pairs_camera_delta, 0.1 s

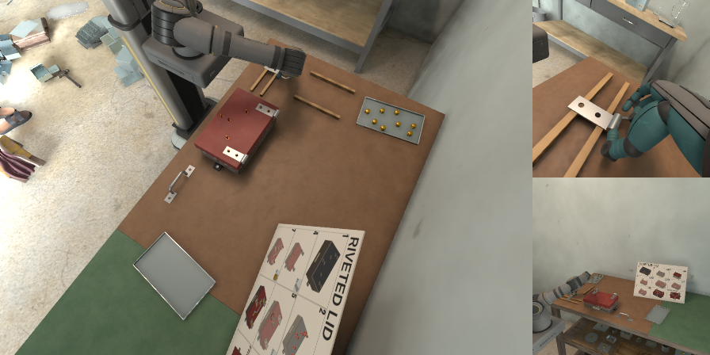R 55 -372 864, -31 14 94, 51 -81 29, 20, tips 14 17 91, 14 62 91, 5 37 62. Base. Camera 702, -1 -35 -94

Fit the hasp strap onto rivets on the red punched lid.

position x=-3 y=+1 z=+10 rotation rx=+0.0 ry=+0.1 rz=+0.0 grip=-1 thumb thumb_x=+0 thumb_y=+2 thumb_z=+0 index index_x=+0 index_y=-2 index_z=+0 middle middle_x=+0 middle_y=+0 middle_z=+0 | base forward=+0 left=+0 turn_left=+0.0
